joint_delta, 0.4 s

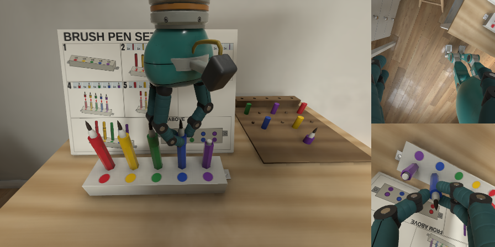R joints 74 48 -66 120 80 -93 -11, 352 -104 127, -1 0 -100, -11 99 0, 8, tips 0 -12 145, 12 12 146, -12 13 146. L joints 6 129 23 107 -47 94 -60, 313 358 418, 0 -1 -100, 1 -100 1, 126, tips 0 75 145, 12 -74 147, -12 -74 147. Torso joints 486. Base. Head -24 37. Camera 188 -35 277, 73 -33 -60, -41 -91 0

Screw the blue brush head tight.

R479490523502489478999492t500516493i500488496m500488495 L501500500500500500500500 B500500500
